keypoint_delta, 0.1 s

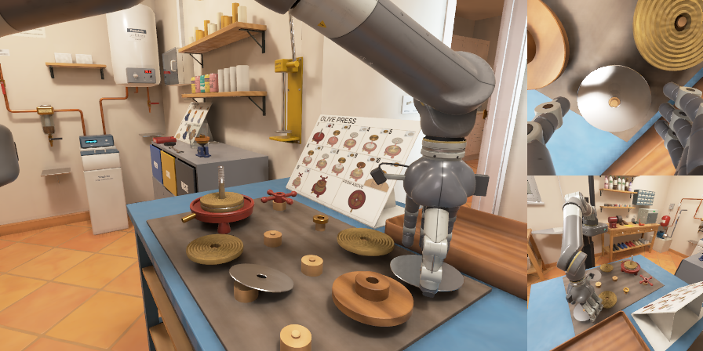R 278 266 478, 0 100 2, 42 -2 91, 125, tips 0 -75 176, 30 73 178, 0 73 178, -30 73 178. Base. Camera 324, 0 24 97, 100 1 0

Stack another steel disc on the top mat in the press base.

R499516501506499509498499489t500509500i500493500m500492500r500493500 B500500500
